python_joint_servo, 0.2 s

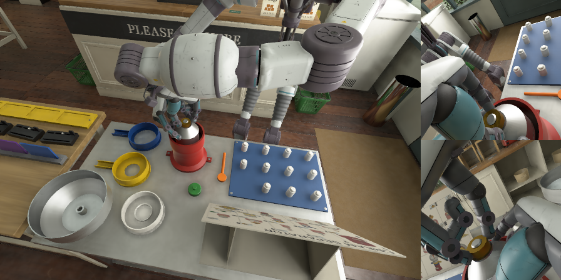R joints 9 42 4 121 -104 43 -145, 573 -236 170, 12 86 -50, 99 -13 1, 49, tips 25 11 153, 24 107 154, 9 55 79. L joints 105 -8 -95 68 110 -112 -139, 576 -228 212, -1 -2 -100, 78 -62 0, 15, tips 23 -33 153, 23 -82 155, 9 -55 79. Torso joints 487. Camera 1017 26 712, -60 -22 -77, -37 93 3
right.servo_j([0.149, 0.726, 0.074, 2.118, -1.824, 0.742, -2.527])
right.gripper.move(0.049)
right.move_thumb(0.025, 0.011, 0.153)
right.move_index(0.024, 0.107, 0.154)
right.move_middle(0.009, 0.055, 0.079)
left.servo_j([1.837, -0.147, -1.659, 1.185, 1.915, -1.950, -2.421])
left.gripper.move(0.015)
left.move_thumb(0.023, -0.033, 0.153)
left.move_index(0.023, -0.082, 0.155)
left.move_middle(0.009, -0.055, 0.079)
torso.move(0.487)

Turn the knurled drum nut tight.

right.servo_j([0.151, 0.725, 0.068, 2.112, -1.826, 0.745, -2.528])
right.gripper.move(0.034)
right.move_thumb(0.019, 0.015, 0.153)
right.move_index(0.022, 0.102, 0.154)
right.move_middle(0.009, 0.055, 0.082)
left.servo_j([1.893, -0.193, -1.742, 1.241, 1.785, -2.012, -2.781])
left.gripper.move(0.000)
left.move_thumb(0.022, -0.044, 0.151)
left.move_index(0.025, -0.070, 0.152)
left.move_middle(0.009, -0.055, 0.078)
